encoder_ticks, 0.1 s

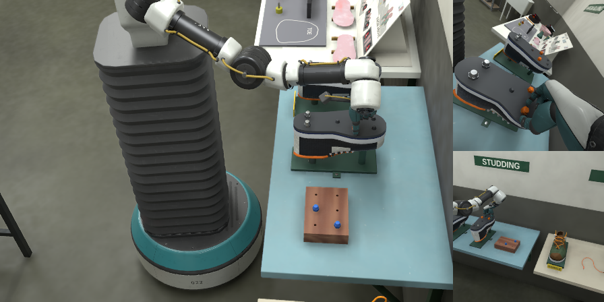R joints 55 24 44 52 -102 -88, 563 -364 181, 0 0 -100, 21 98 0, 15, tips 15 26 124, 15 68 125, 7 44 74, -10 41 66, -22 39 59. Torso joints 441. Base. Camera 264 -1600 1338, -4 71 -70, 100 -2 -8
2677,2326,2545,2635,888,1047,15,15,26,124,15,68,125,7,44,74,-10,41,66,-22,39,59,441,0,0,2048

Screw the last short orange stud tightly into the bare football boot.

2675,2328,2549,2637,888,1054,10,15,31,124,15,64,125,7,44,74,-10,41,65,-22,39,59,441,0,0,2048
